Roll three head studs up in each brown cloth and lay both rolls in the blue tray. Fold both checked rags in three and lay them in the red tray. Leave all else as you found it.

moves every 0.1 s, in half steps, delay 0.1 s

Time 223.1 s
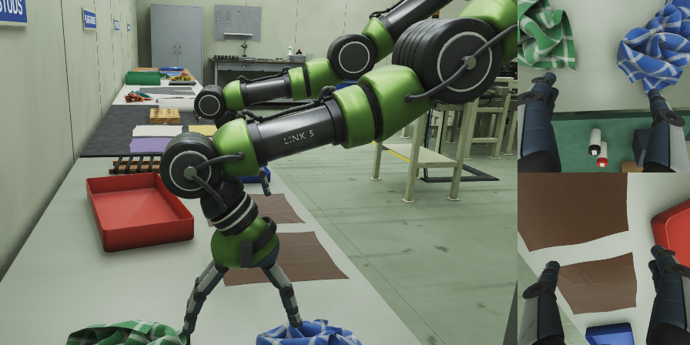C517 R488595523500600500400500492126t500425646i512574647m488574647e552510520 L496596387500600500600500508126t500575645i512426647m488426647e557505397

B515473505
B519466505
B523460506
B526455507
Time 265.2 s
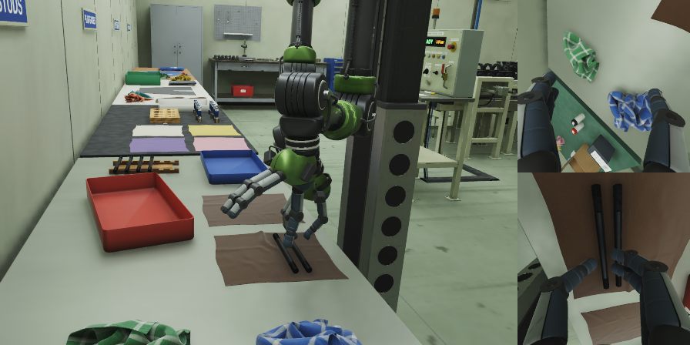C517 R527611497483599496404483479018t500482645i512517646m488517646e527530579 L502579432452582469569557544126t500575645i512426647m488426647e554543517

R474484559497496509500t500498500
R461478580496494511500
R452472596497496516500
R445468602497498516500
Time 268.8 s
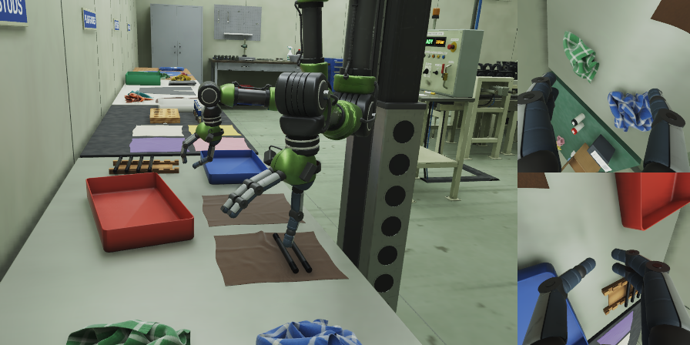C517 R441604618449586494417449480022t500480646i512519647m488519646e540542626 L502579432452582469569557544126t500575645i512426647m488426647e554543517

R419532585504502489500
R416528590504502487500
R412522595502502486500
R409518598501502485500
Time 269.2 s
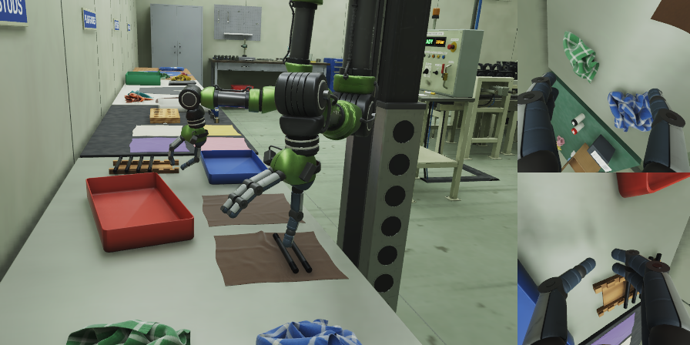C517 R428609631455589496413455480022t500480646i512519647m488519646e523542625 L502579432452582469569557544126t500575645i512426647m488426647e554543517

R409510605501504485500
R409500611499504483500
R411488616499504483500
R414478619497502484500
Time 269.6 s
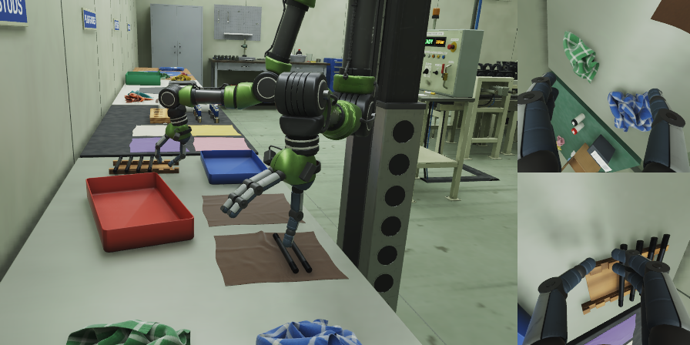C517 R415611645461592496410461481022t500480646i512519646m488519646e508540629 L502579432452582469569557544126t500575645i512426647m488426647e554543517

R429472607496502486500
R446472587497502489500
R467484556498502493500
R482498528
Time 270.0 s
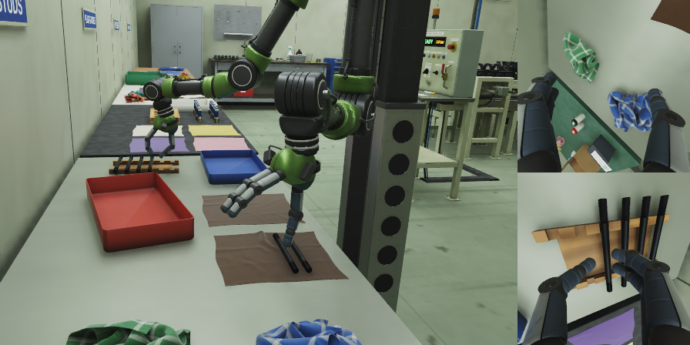C517 R404607661468595494407468483022t500480646i512519647m488519646e488531637 L502579432452582469569557544126t500575645i512426647m488426647e554543517

R491514510
R494522500
R492528497
R490532499
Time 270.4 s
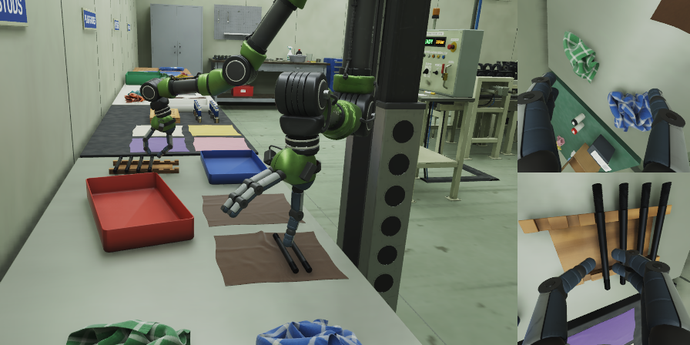C517 R402609663469595494407469483022t500480646i512519647m488519646e483528640 L502579432452582469569557544126t500575645i512426647m488426647e554543517

R490534499
R492532497
R494526498
R497520497
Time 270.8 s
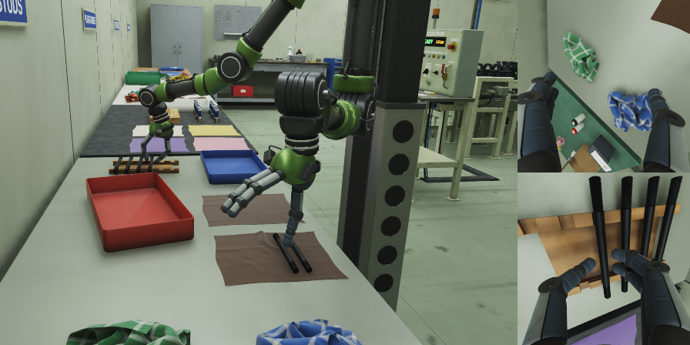C517 R400615663469595494407469483022t500480646i512519647m488519646e479525641 L502579432452582469569557544126t500575645i512426647m488426647e554543517

R498512499
hold
hold
hold
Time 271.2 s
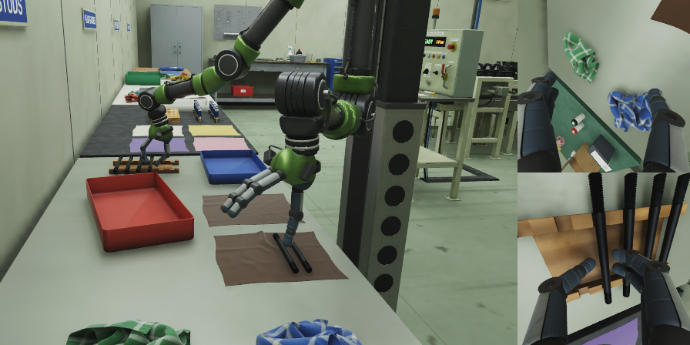C517 R399617663469595494407469483022t500480646i512519647m488519646e476524641 L502579432452582469569557544126t500575645i512426647m488426647e554543517

hold
Rt500504500i500496500m500496500
Rt500505500i500495500m500495500
Rt500505500
Rt500505500i500495500m500495500
Rt500505500i500495500m500495500
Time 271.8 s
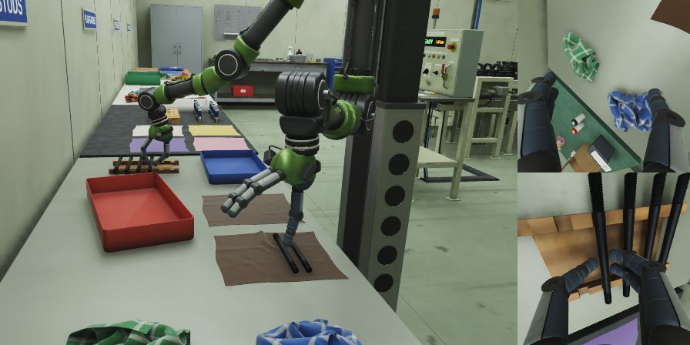C517 R399617663469595494407469483014t500484646i512515647m488515647e476523641 L502579432452582469569557544126t500575645i512426647m488426647e554543517

Rt500505500i500495500m500495500
Rt500504498i500497499m500497499
Rt500512494i500491496m500491496
Rt500520489i500485492m500485492
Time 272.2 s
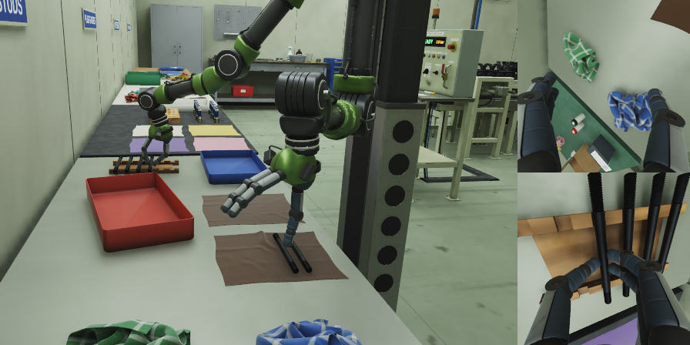C517 R400617663469595494407469483008t500487645i512513647m488513647e476523641 L502579432452582469569557544126t500575645i512426647m488426647e554543517

Rt500521489i500484492m500484492
Ri500483492m500483492
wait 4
R503496499
hold
hold
hold
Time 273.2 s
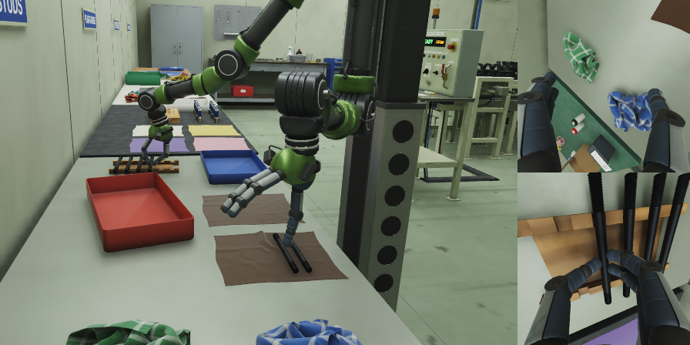C517 R399617663469595494407469483006t500489644i512512646m488512646e476524641 L502579432452582469569557544126t500575645i512426647m488426647e554543517

R501490496
R502484494
R506472496
R509464497
R515454501
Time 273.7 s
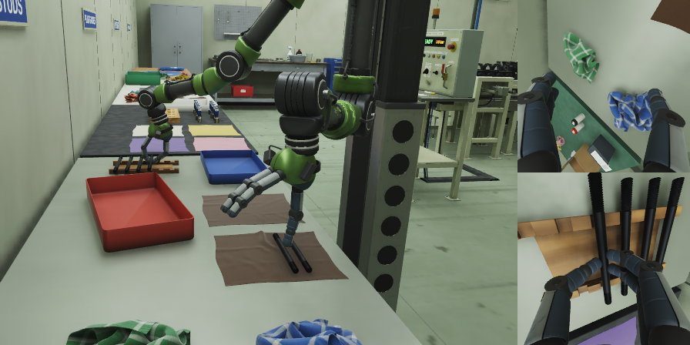C517 R400615662469595494407469483006t500489644i512512646m488512646e477524640 L502579432452582469569557544126t500575645i512426647m488426647e554543517

R515452501
R514458502
R513466498
R521486482501498503500
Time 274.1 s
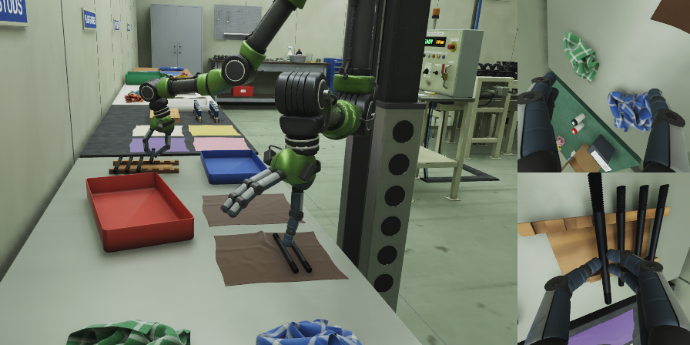C517 R401608663469595495407469483006t500489644i512512646m488512646e482528639 L502579432452582469569557544126t500575645i512426647m488426647e554543517

R531502458503498505500
R550516426503498509500
R569520401504498512500
R584516387505498516500
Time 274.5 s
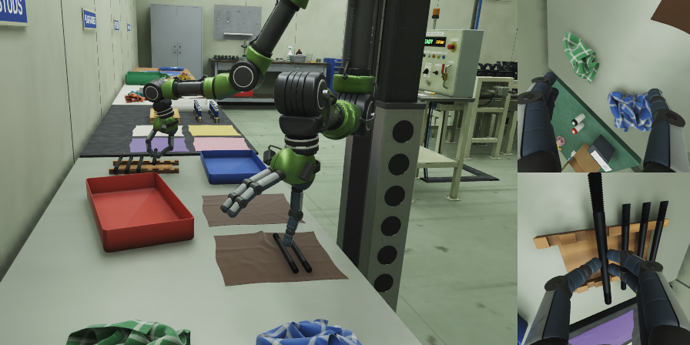C517 R406609656467594495408466482006t500489644i512512646m488512646e489532636 L502579432452582469569557544126t500575645i512426647m488426647e554543517

R593508383503496516500
R596498388503496518500
R596490393501498517500
R596482401499498516500
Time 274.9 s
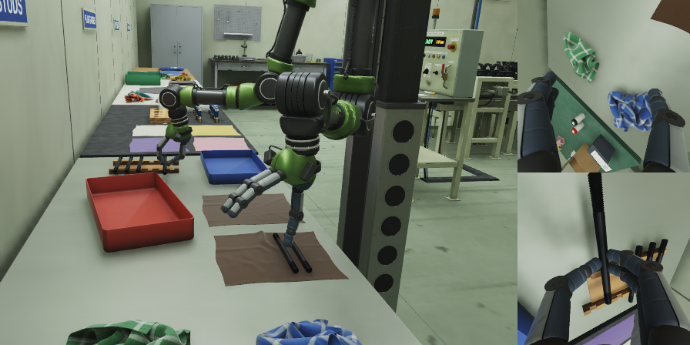C517 R420610638459591497411459480006t500489644i512512646m488512646e509540628 L502579432452582469569557544126t500575645i512426647m488426647e554543517

R594476407498498514500
R592470412496498513500
R590466418496498513500
R585464423494498511500
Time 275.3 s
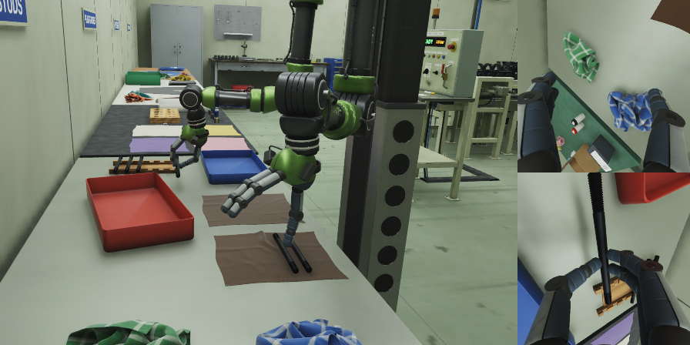C517 R434607623452587496415452479006t500489644i512512646m488512646e530543625 L502579432452582469569557544126t500575645i512426647m488426647e554543517

R581464428494498511500
R574464430493498508500
R570466435493498508500
R564470435492498506500
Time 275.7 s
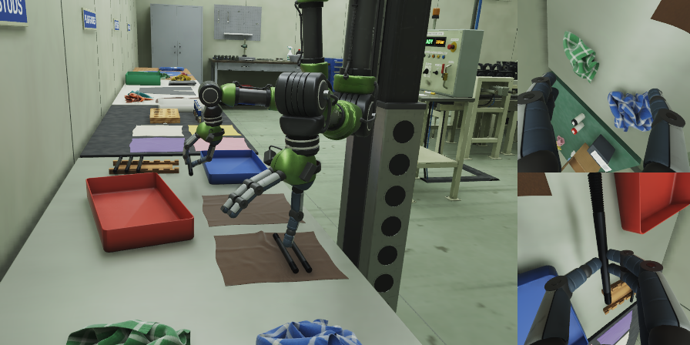C517 R446601611447584494418447480006t500489644i512512646m488512646e544542627 L502579432452582469569557544126t500575645i512426647m488426647e554543517

R559474437492498504500
R553478435491498501500
R547484435
R541490433492498499500
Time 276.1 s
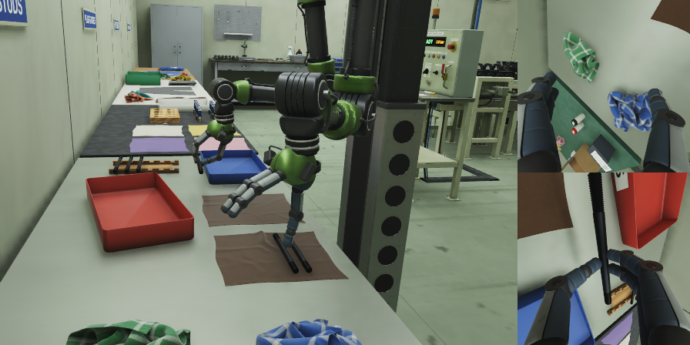C517 R455597600445583490419444482006t500489644i512512646m488512646e552540633 L502579432452582469569557544126t500575645i512426647m488426647e554543517

R540496431492498497500
R537500426493500496500t500519491m500482492
R537502420
R539504414496502494500
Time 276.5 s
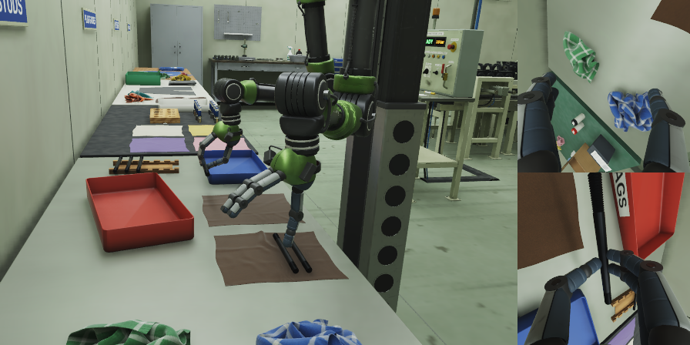C517 R461597588446583487418445483006t500488645i512512646m488512646e550540637 L502579432452582469569557544126t500575645i512426647m488426647e554543517

R541504408496502492500
R545506403497502491500
R550508399497502491500
R557510397499502489500
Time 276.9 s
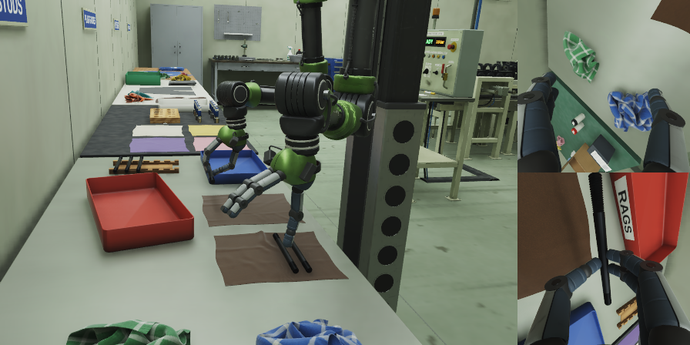C517 R467598573449585487416448485000t500498641i512504643m488503643e544541637 L502579432452582469569557544126t500575645i512426647m488426647e554543517

R562512394499502489500t500511494i500491497m500492497
R567512394502502488500m500492497
R562510409501500490500t500495505i500503504m500502504
R543506439501500492500t500495505i500502503
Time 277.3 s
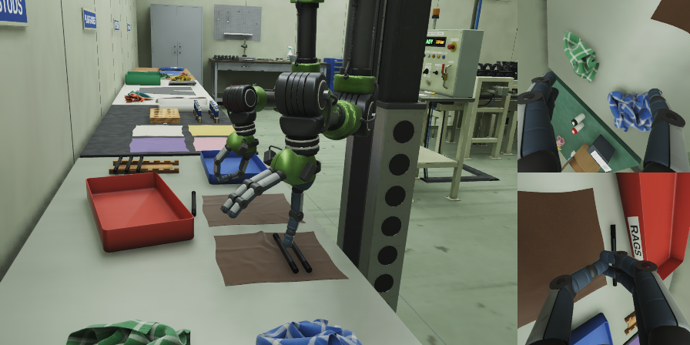C517 R476600559453588488413452486000t500498641i512503644m488504644e538542634 L502579432452582469569557544126t500575645i512426647m488426647e554543517

Rt500498503i500500502m500500502
Rt500504498i500496498m500496498
R504500499t500513493i500489495m500489495
Rt500518489i500485492m500485492
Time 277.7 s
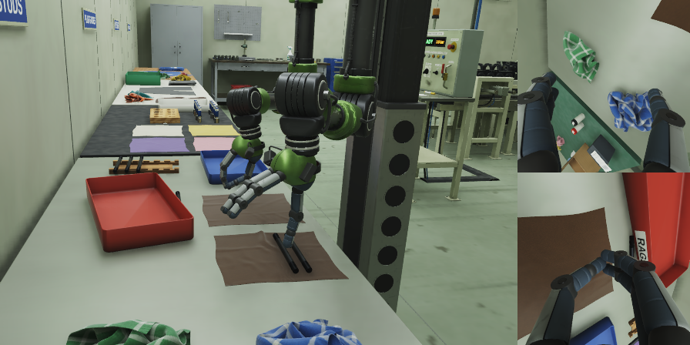C517 R480601553456589489412454486000t500495644i512504646m488504646e534542631 L502579432452582469569557544126t500575645i512426647m488426647e554543517

Rt500511495i500491496m500490496
Rt500504499i500496499m500496499
Rt500498502i500501501m500501501
Rt500499500
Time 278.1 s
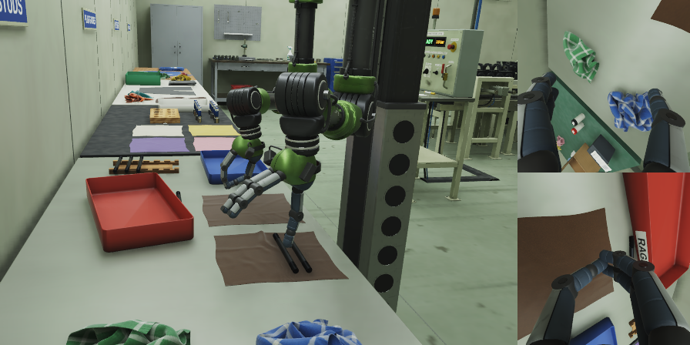C517 R480601553456589488412455486000t500497644i512503646m488503646e534542631 L502579432452582469569557544126t500575645i512426647m488426647e554543517

R501498503
Rm500499499
Rt500501500
hold
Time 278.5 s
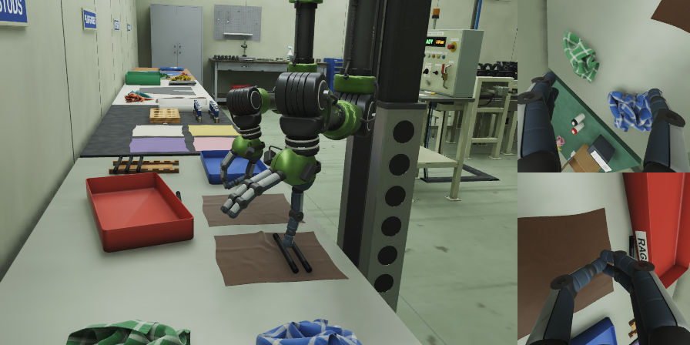C517 R480601553456589488412455486000t500495644i512504646m488504646e534542631 L502579432452582469569557544126t500575645i512426647m488426647e554543517

Ri500499500
hold
R492502504t500498500i500502500m500502500
R483506507502500501500t500492501i500508500m500508501
R466510514t500487501i500512500m500512501
R454514518
